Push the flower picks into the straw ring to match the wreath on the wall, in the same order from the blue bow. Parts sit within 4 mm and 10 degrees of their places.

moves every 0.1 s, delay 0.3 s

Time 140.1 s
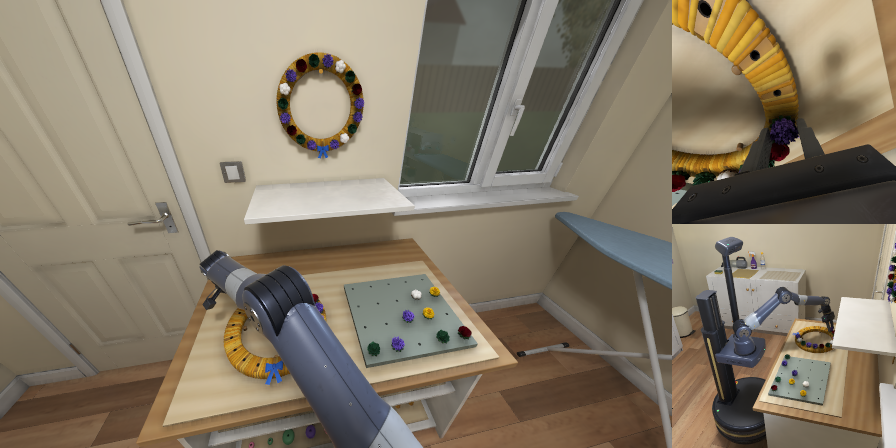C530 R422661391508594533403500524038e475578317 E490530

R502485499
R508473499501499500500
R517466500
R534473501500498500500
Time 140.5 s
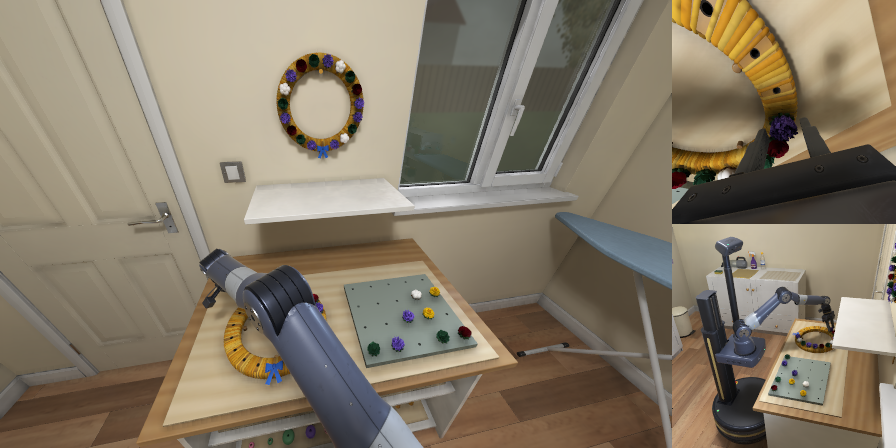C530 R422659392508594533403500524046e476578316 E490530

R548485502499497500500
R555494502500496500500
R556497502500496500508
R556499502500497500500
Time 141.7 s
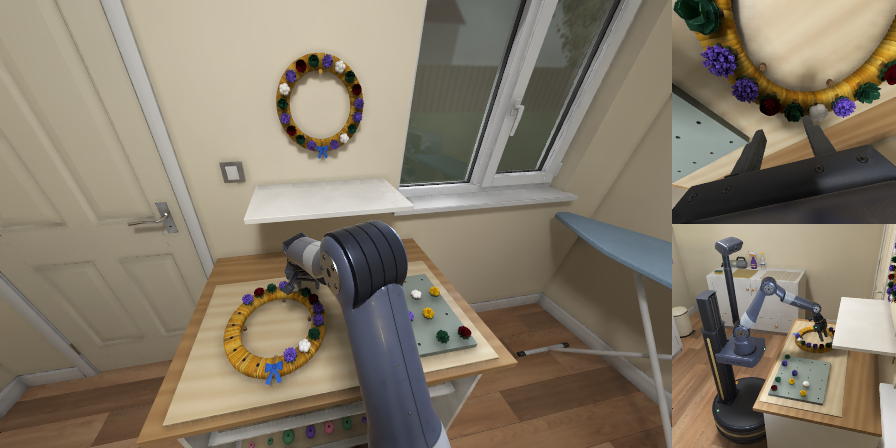C530 R477647394504594534401500512054e508550309 E490530

R555499502500497500500
R555499502500497500500
R556500503500497499500
R556500503500497499500
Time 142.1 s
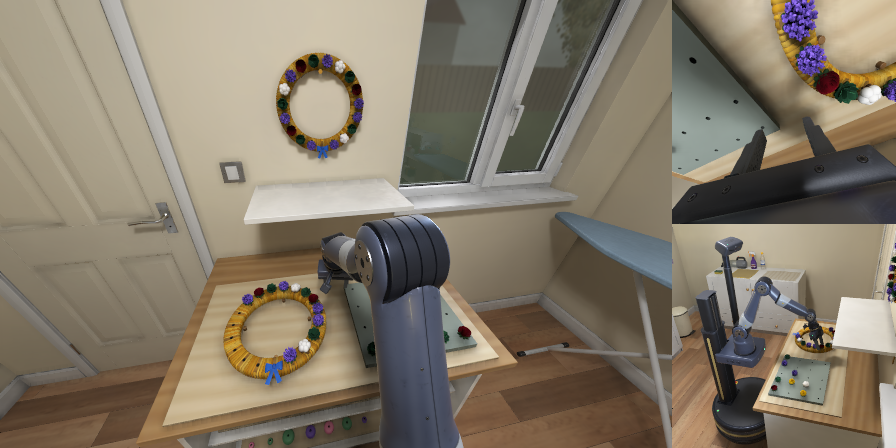C530 R504647395501594534400499506054e519546306 E490530

R554499503500496500500
R555499502500496500500
R555500502500497500500
R555500503500497500500
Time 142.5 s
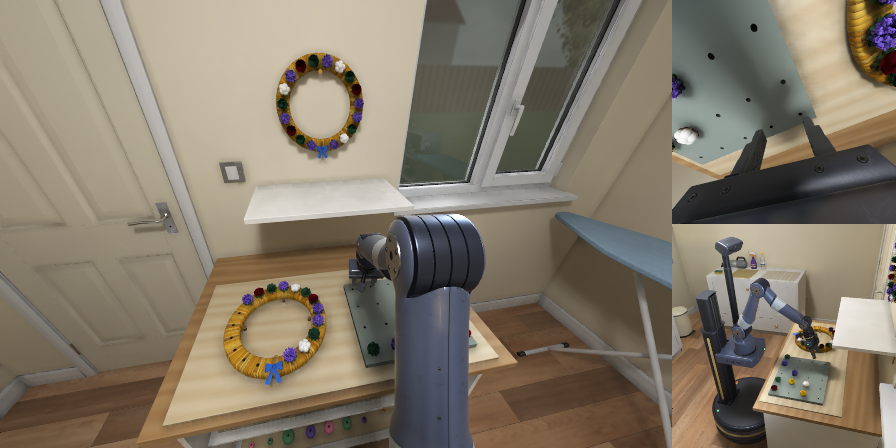C530 R525647396500594534400500502054e529545306 E490530

R554500503500497499500
R554501502501496499500
R553503502501496500500
R543510502500497500500
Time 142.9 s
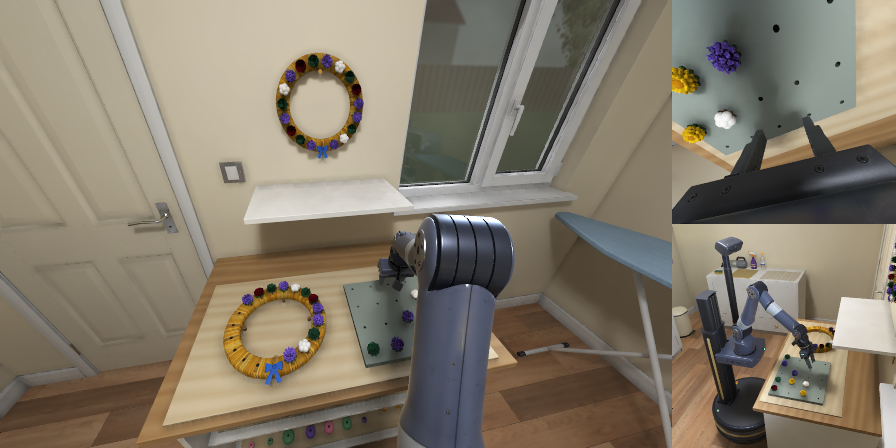C530 R551647397498594534400499495054e538546307 E490530

R532516501
R517516500500499499500
R508512500
R501506500
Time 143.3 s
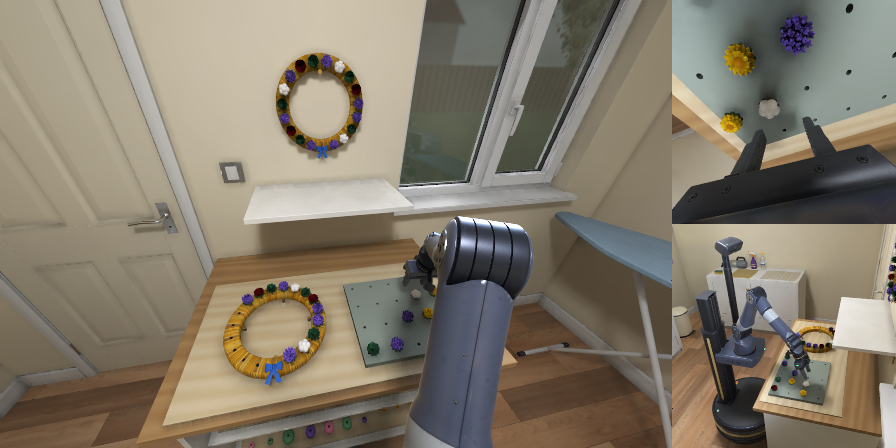C530 R572651398496594534400499490054e548549311 E490530

hold
hold
hold
hold
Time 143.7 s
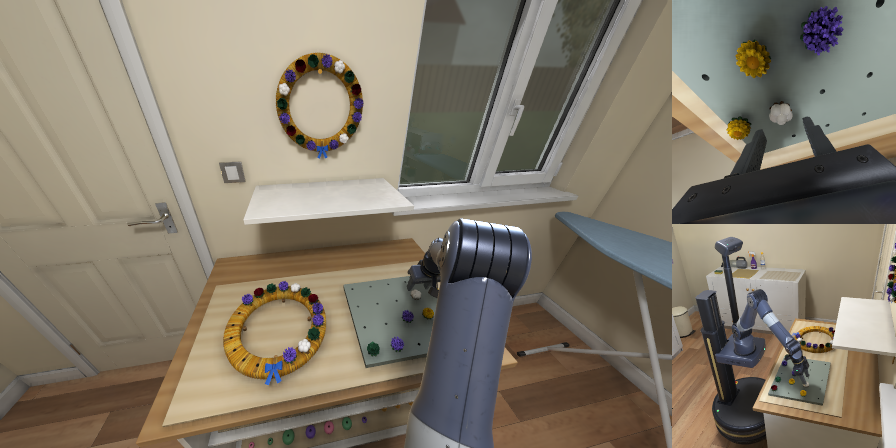C530 R575655398496594534401500490054e551552314 E490530

hold
R499500499
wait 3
R501503499
R501508499
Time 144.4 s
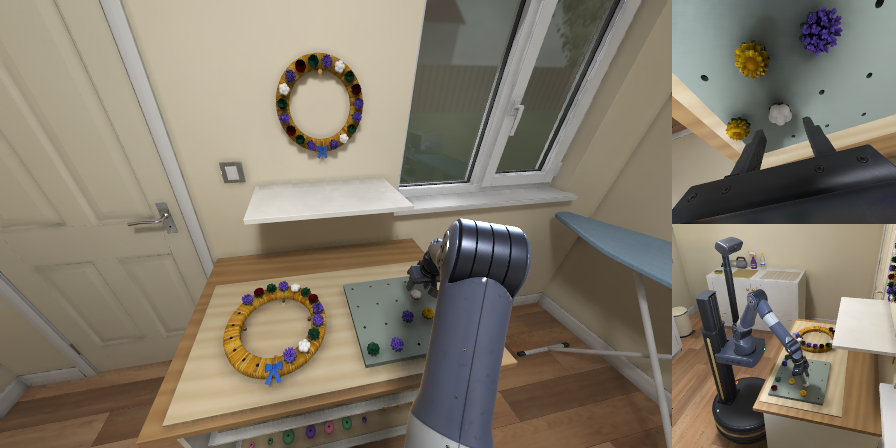C530 R575655398497594534401500490054e551552314 E490530

R501514499
R501515499500500500491
R500513499
R500510499
hold
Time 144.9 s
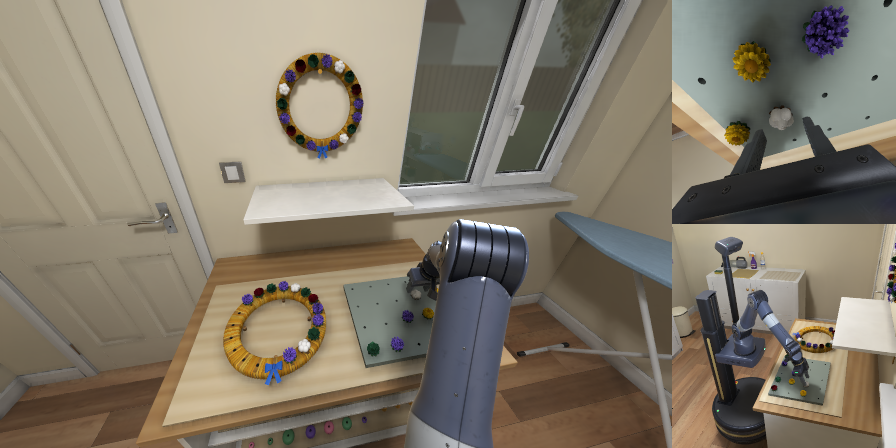C530 R575659398497594534401500490054e552553315 E490530

R500501499
hold
R500499499500500500460
R500499500500500500460
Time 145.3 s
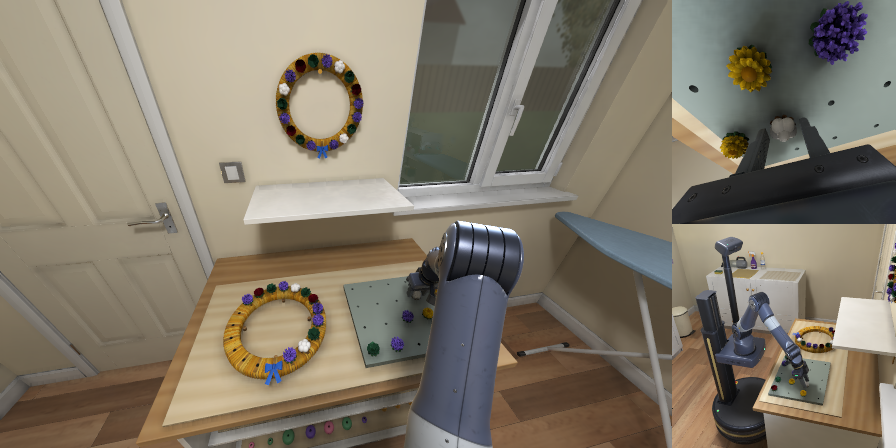C530 R575663398497594534401500490045e552555317 E490530

R500499500500500500463
hold
hold
hold
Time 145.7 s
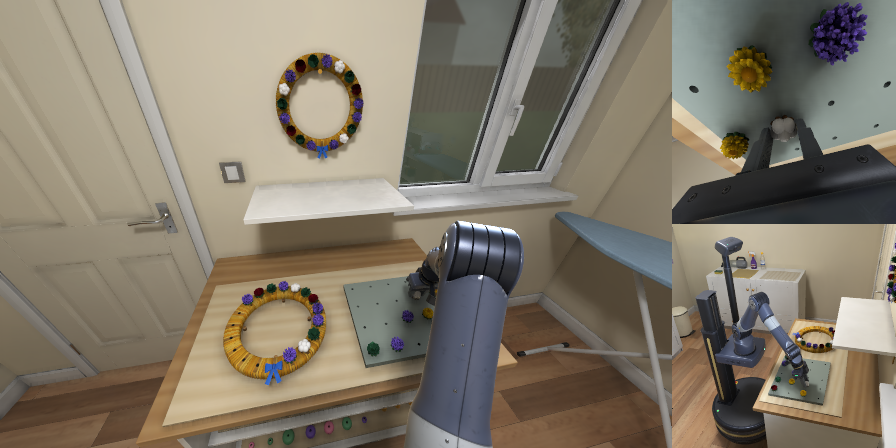C530 R575663398497594534401500490035e552555317 E490530

R500493499
R500485499
R499471499
R495460499
R482459497
R467465495
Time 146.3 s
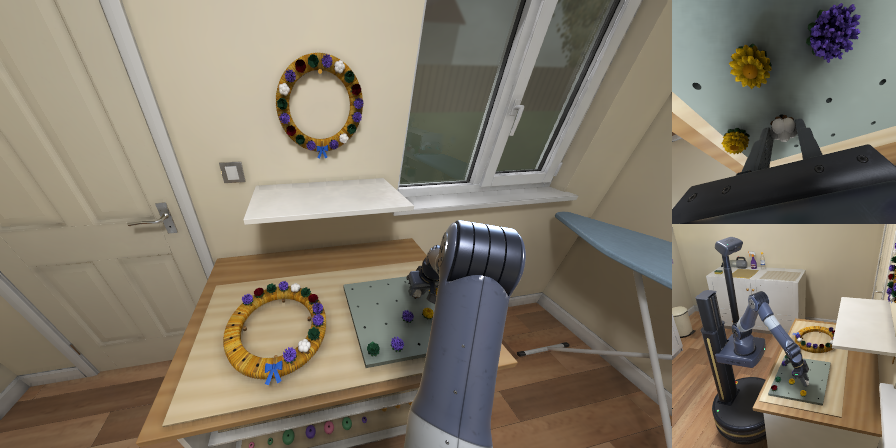C530 R575661398497594533401500490035e552553316 E490530

R455479494
R448491493
R445498493
R445500493
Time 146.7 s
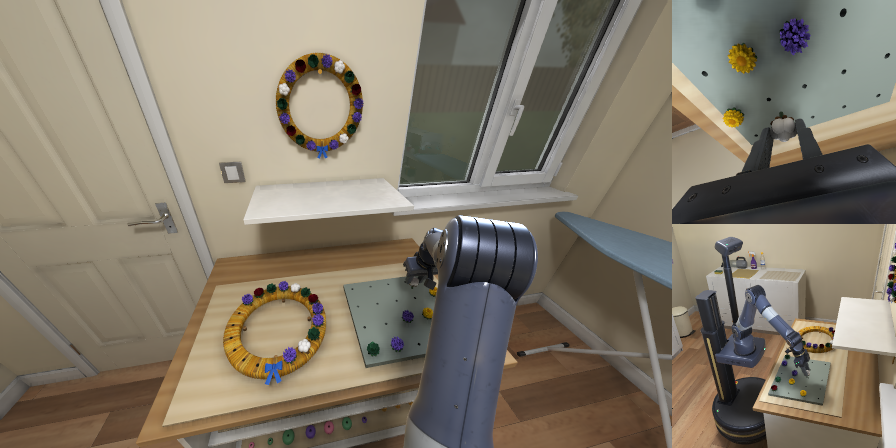C530 R568644397497594534401500490035e546547308 E490530

R445500492
R445500492
R446499493
R446500493
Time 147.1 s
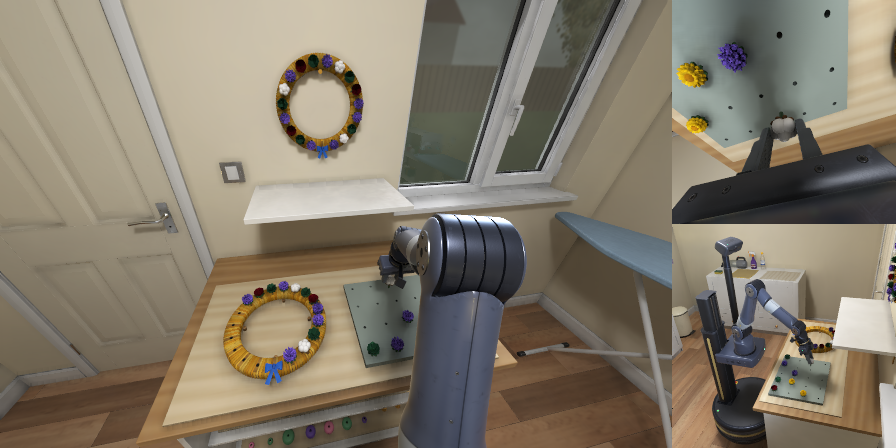C530 R545642395497594534401501490035e537543303 E490530

R447499493
R446499493
R447499493
R446500493
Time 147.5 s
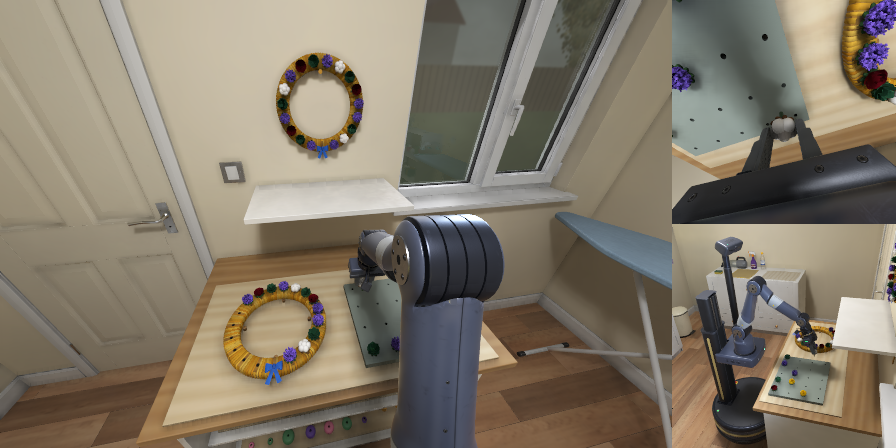C530 R521642392497594534401501490035e528542300 E490530

R445500493
R446500493
R446499493
R446499493
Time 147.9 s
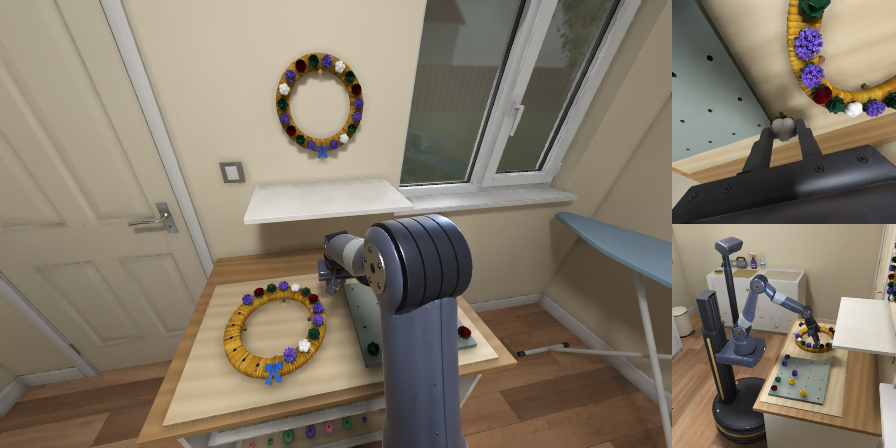C530 R497642390497594534401500490035e520543300 E490530

R447500493
R447500493
R446499493
R446499493
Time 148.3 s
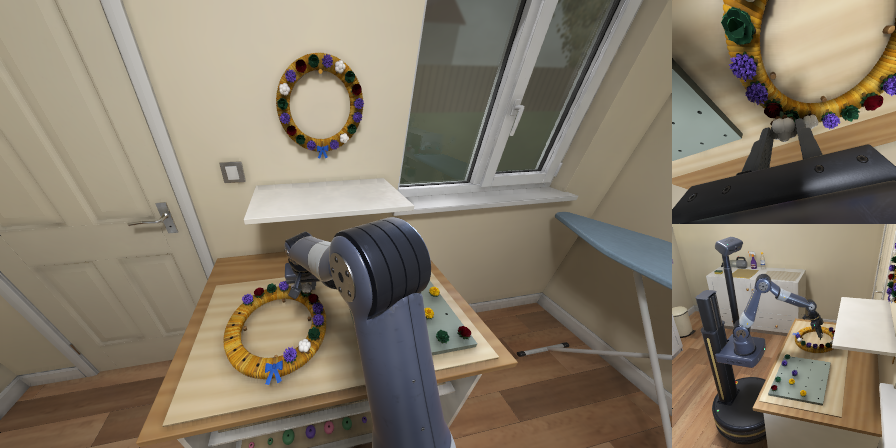C530 R473642387497594534401500490035e510545302 E490530

R447499493
R446499493
R446500493
R449503494
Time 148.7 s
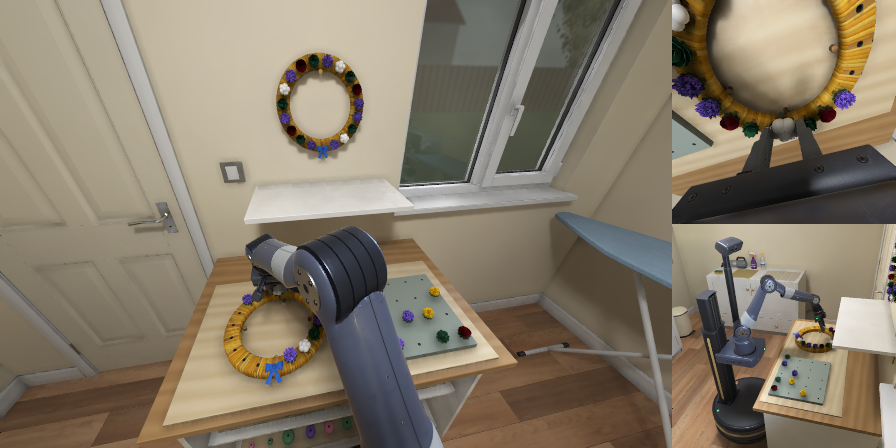C530 R449642384497594534401500490035e499551304 E490530

R458509495
R470514496
R484514497
R495511499
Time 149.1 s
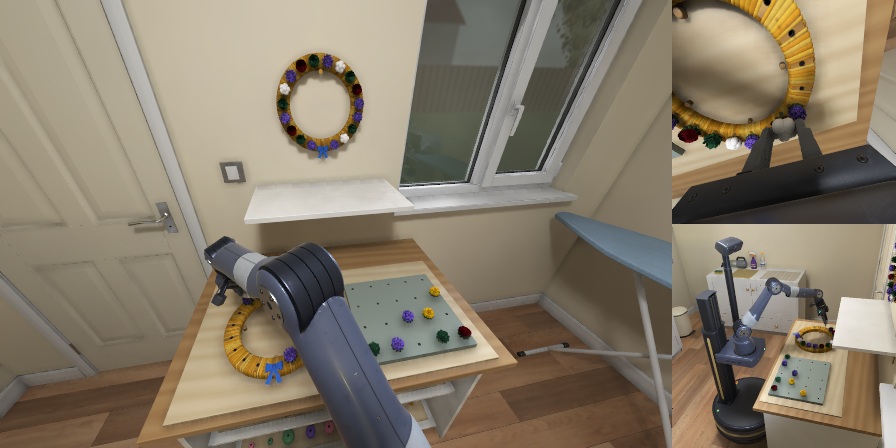C530 R426643382497594534401500490035e486559306 E490530

R500506499
hold
hold
hold
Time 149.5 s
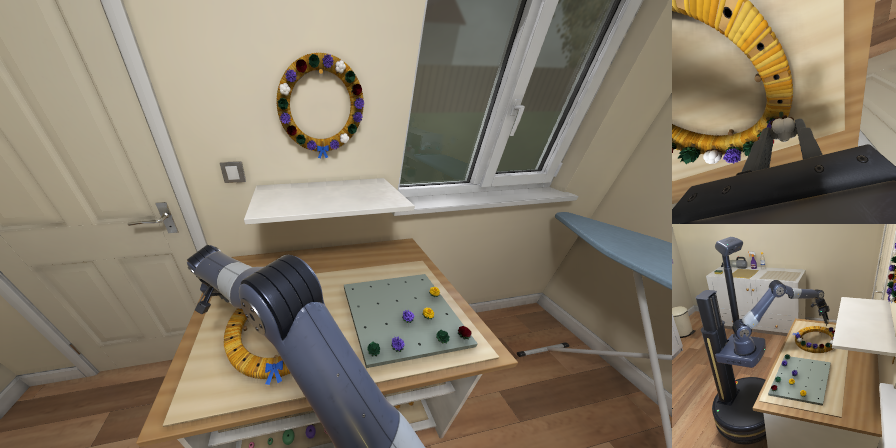C530 R417649381497594534401500490035e480565308 E490530

hold
hold
hold
R502499500
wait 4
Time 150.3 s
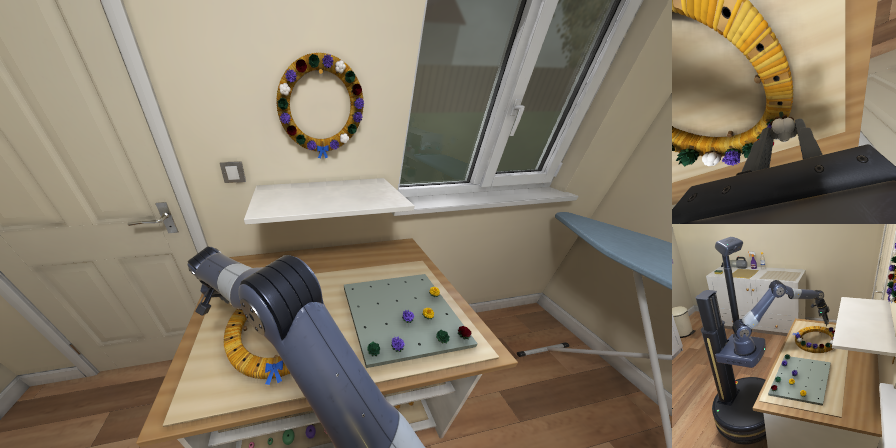C530 R417650381496594534401500490035e480566308 E490530

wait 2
R501505499
R500511498
R500513498
R501512499
R501512500
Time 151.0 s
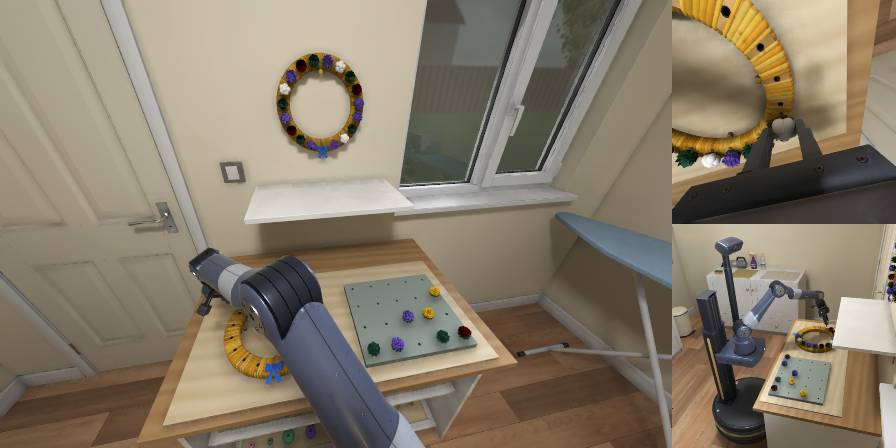C530 R417651381496594534401500490035e480566308 E490530

R501513500
R501515499
R501521499
R501523499
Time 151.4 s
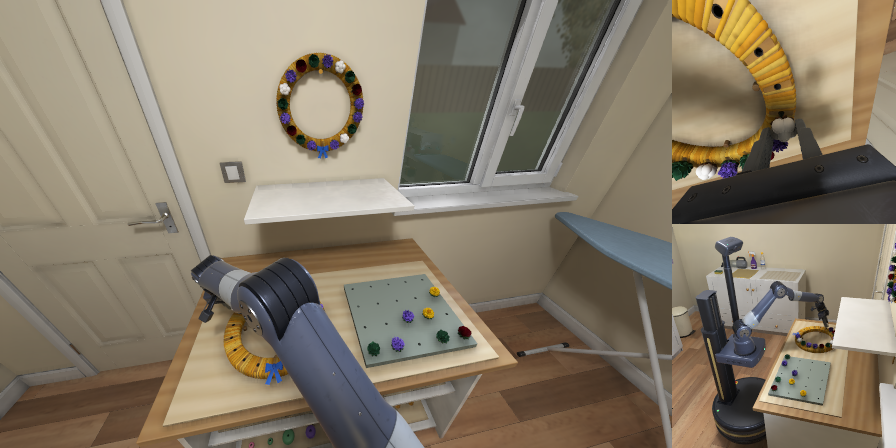C530 R417657381496594534401500490035e478568309 E490530

R501522500
R501517499
hold
hold
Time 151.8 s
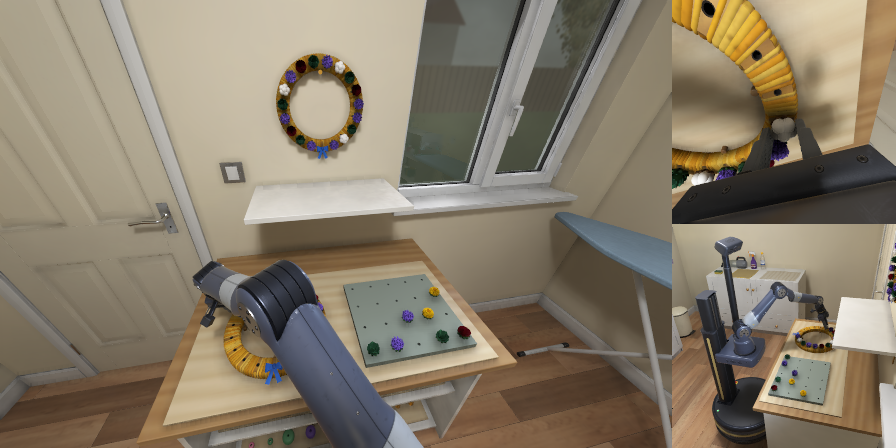C530 R417661381496594535401500490035e477569310 E490530

R501505499
R501500499498500499512
R501498499
hold
hold
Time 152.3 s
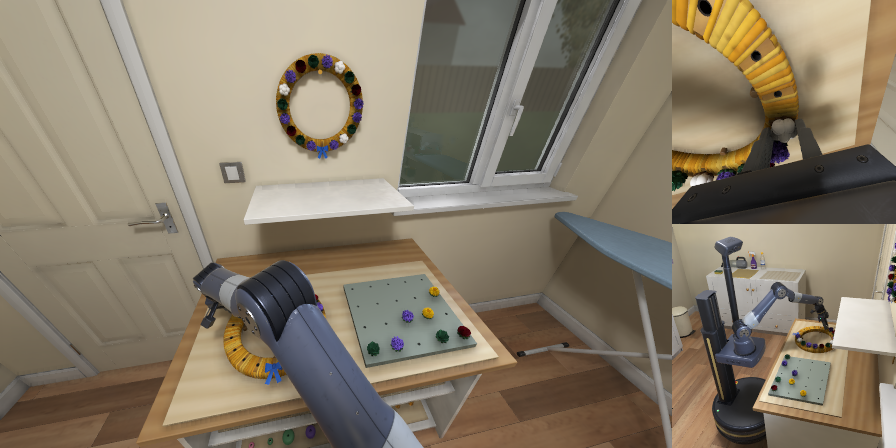C530 R417662381496593535401500490035e477570310 E490530

R502497499
R501492499
R502485499
R508473499
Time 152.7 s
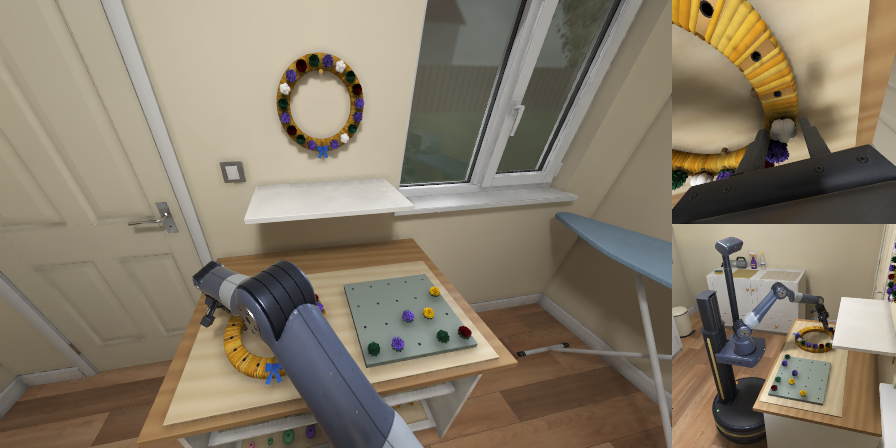C530 R417661381497594534401501490047e477570310 E490530

R517466497
R533473495
R548485493500499500500
R555494492
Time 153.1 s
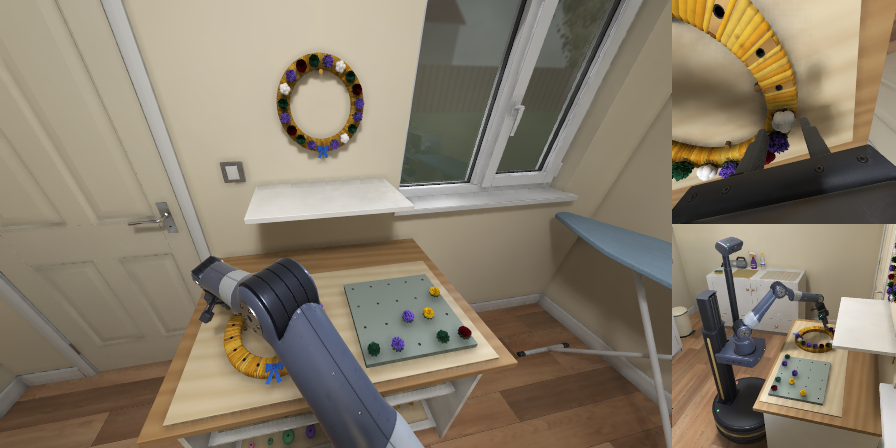C530 R418655380497594534401501490047e479567309 E490530

R556498491
R556500491500499500500
R556499492500499500507
R557499492
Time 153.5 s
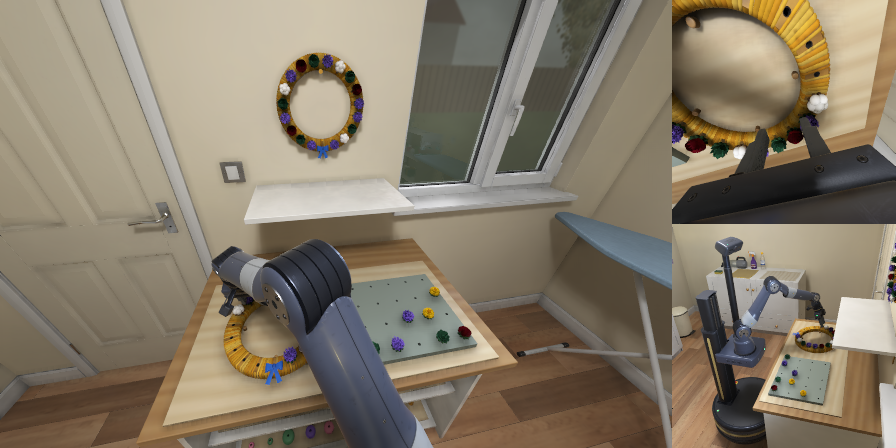C530 R433647378496594534401500489047e492554304 E490530

R556500492
R556500491
R555499492500499500500
R556499492
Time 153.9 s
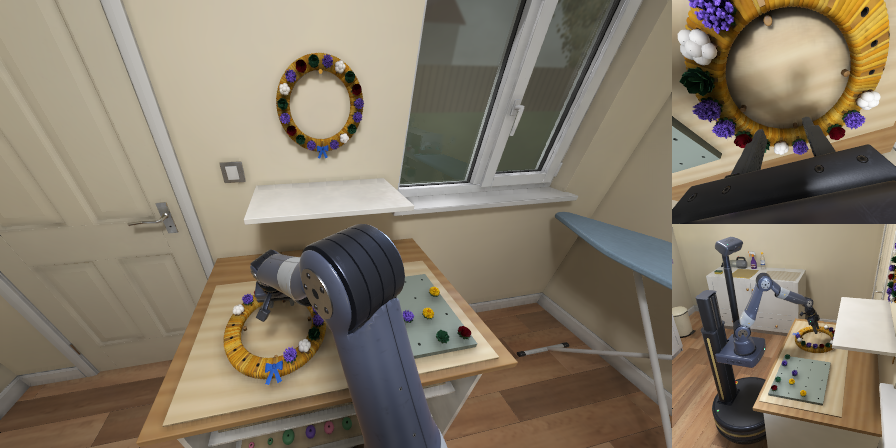C530 R460647374496594534401500488054e505545298 E490530

R556500492
R556500492
R556499492
R556499492500499499500
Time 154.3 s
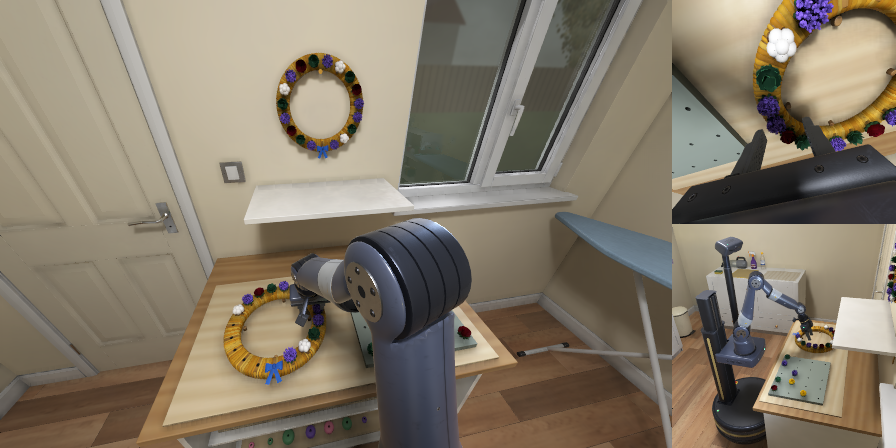C530 R481647371495594534401499487054e517540291 E490530

R555500492
R555500492
R555500492500499500500
R556500492
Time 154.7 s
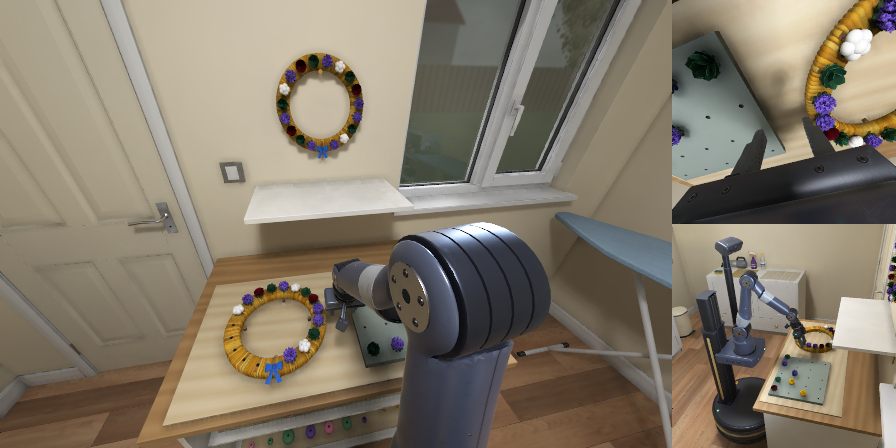C530 R508647367495594534401500486054e526537285 E490530

R556500493
R555500493
R555500492
R556500492500499499500
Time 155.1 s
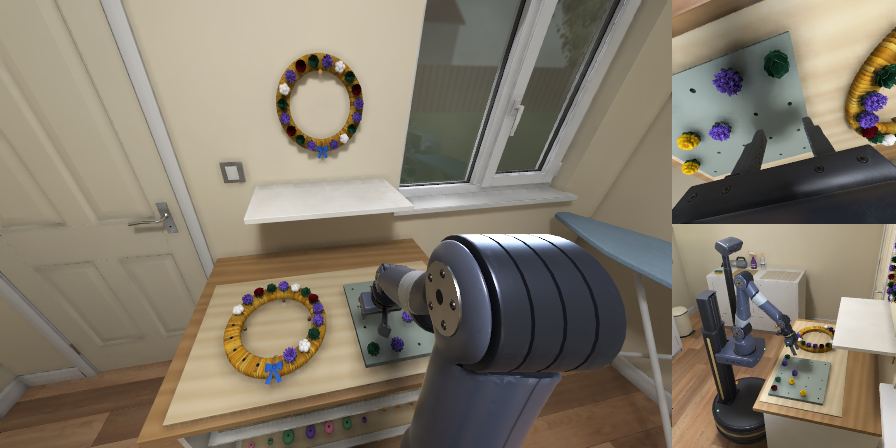C530 R532647364494594534401499485054e532536280 E490530

R555500493
R555501494
R554504493
R544510495500499500500
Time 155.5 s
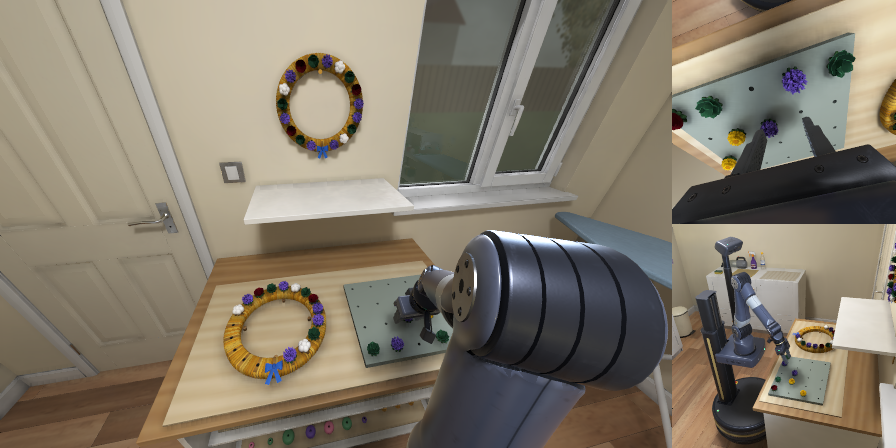C530 R556647360494594534401500484054e538536280 E490530

R532516496
R518517498
R507513499
R502507500
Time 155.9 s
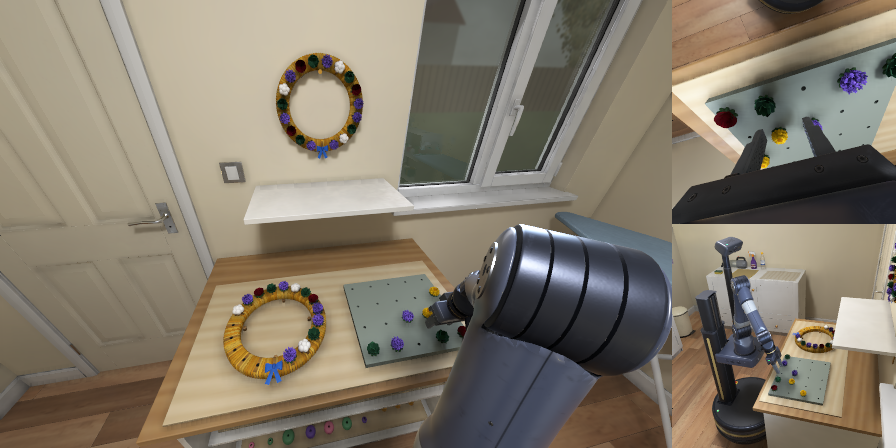C530 R578649357494594534401499483054e546538285 E490530

hold
hold
hold
hold
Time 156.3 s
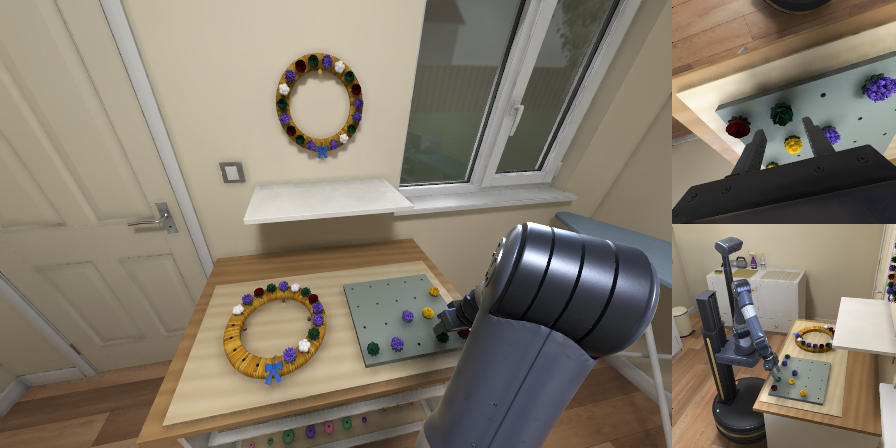C530 R583655356494594534402499483054e550540289 E490530

hold
R499500500
hold
R499500500
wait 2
R500504500
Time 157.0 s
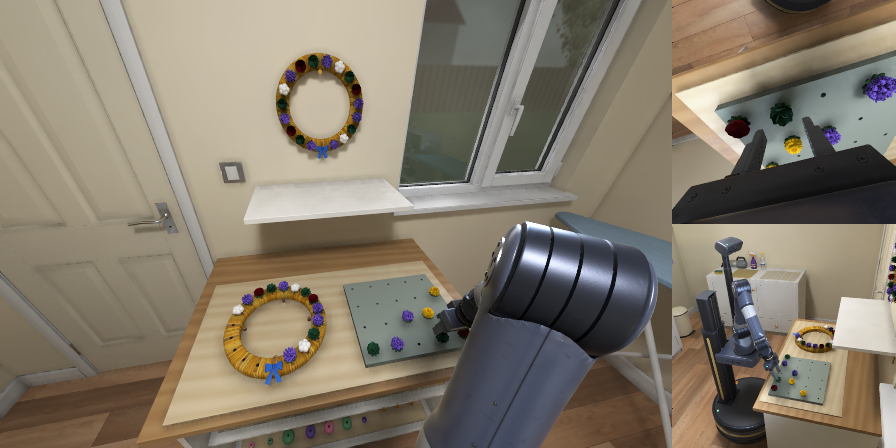C530 R582655356494594534402500483054e550540289 E490530

R500509501
R500513500
R500515500500500500492
R500513500
R500510499
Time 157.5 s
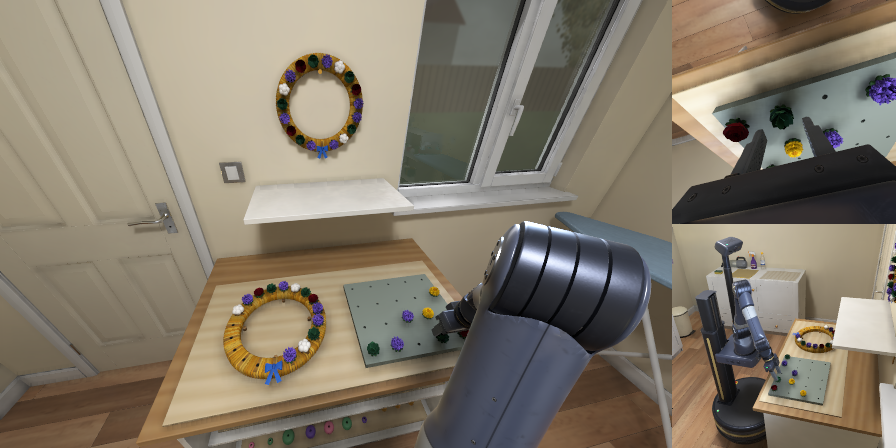C530 R582658357494594534402500483054e551540290 E490530

R500505499
hold
hold
R500500500500500500460
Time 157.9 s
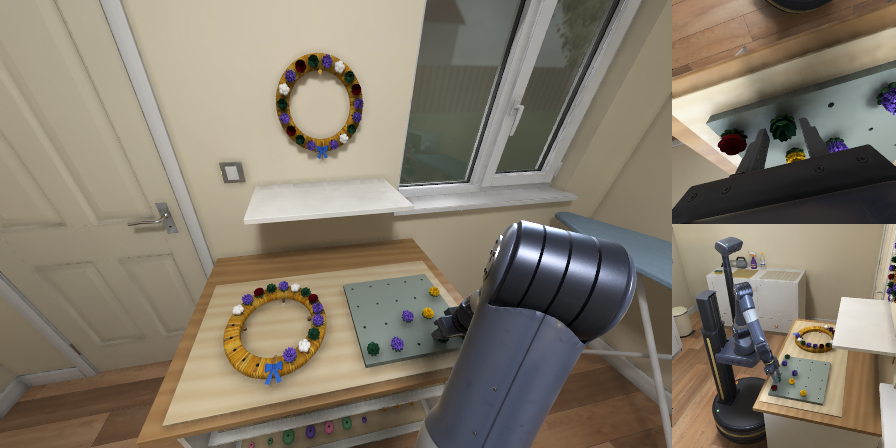C530 R582663356494594534402500483046e554542294 E490530

R500500500500500500460
R500499500500500500460
R500499499500500500490
R500500499500500500490
R500500500500500500490
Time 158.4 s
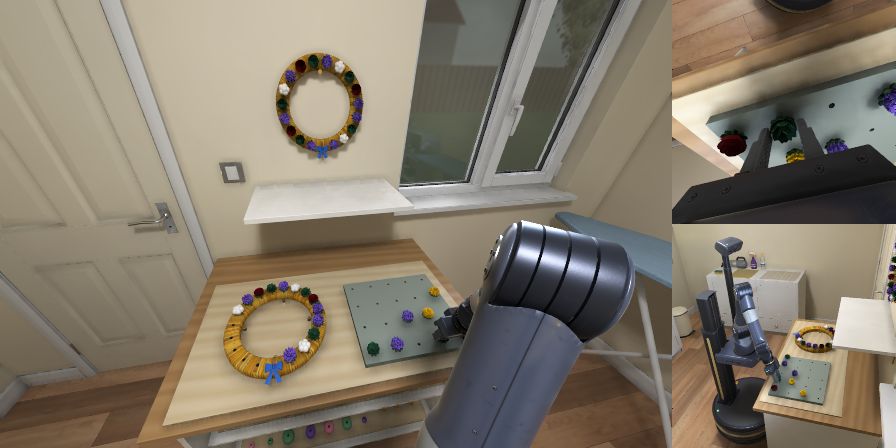C530 R582663357494594534402500483038e554542294 E490530

hold
hold
hold
hold
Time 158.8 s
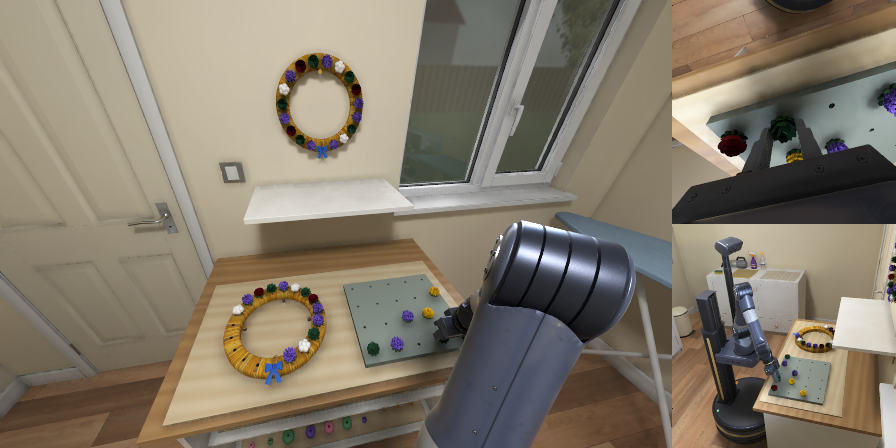C530 R582663356494594534402500483035e554542294 E490530

hold
R499493499
R499485499
R499473500
R496463500
R483461501
R468466502
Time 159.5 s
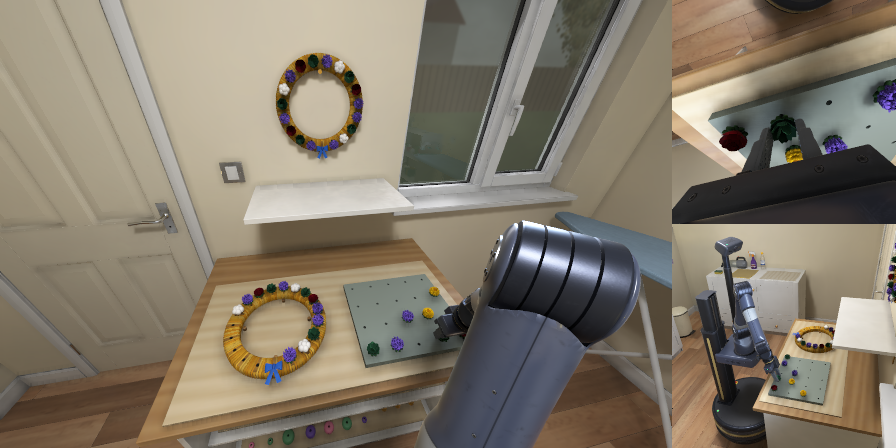C530 R582660356494594534402500483035e552541292 E490530

R456478503
R449491503
R446498503
R446499503
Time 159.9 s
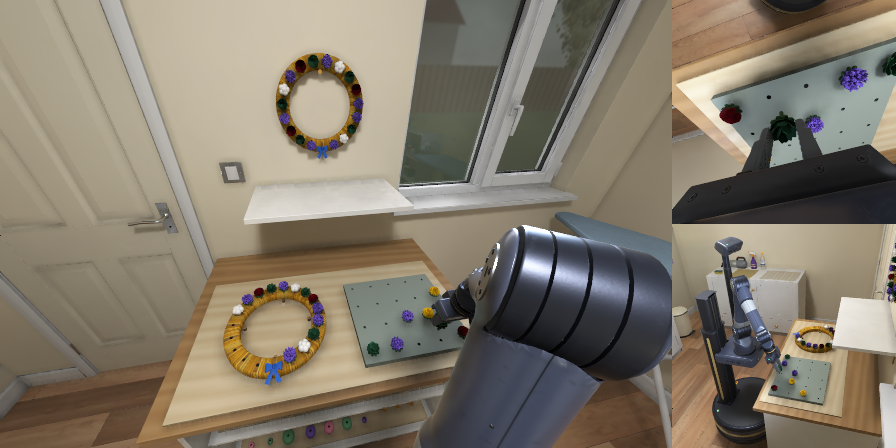C530 R575645357494594534401500483035e543537281 E490530

R447500503
R446501503
R446500503
R446500504
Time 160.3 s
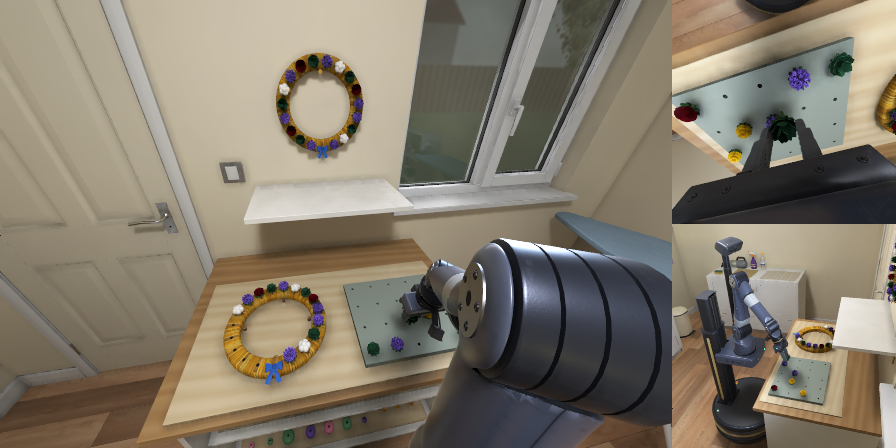C530 R556642359494594534401500483035e535535275 E490530

R447500504499500500500
R447500504
R446500503
R447500503
